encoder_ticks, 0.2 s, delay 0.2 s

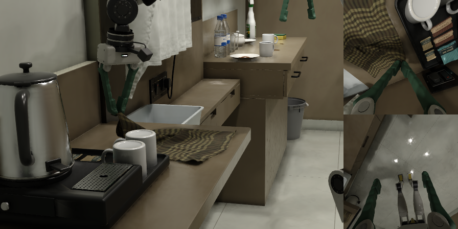R joints 161 -2 -109 94 -67 35 -173, 512 23 1010, 0 0 -100, 0 -100 0, 124. L joints 23 115 -101 67 36 39 118, 96 945 863, 11 7 -99, -12 99 6, 2. Torso joints 335. Camera -1189 1466 1182, 86 -45 -24, -47 -88 -3
3874,2021,808,3117,1290,2443,85,124,2314,3357,901,2813,2463,2493,3396,2,335

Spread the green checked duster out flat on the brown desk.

3874,2021,808,3118,1290,2442,85,124,2429,3395,722,2877,2622,2412,3232,5,335
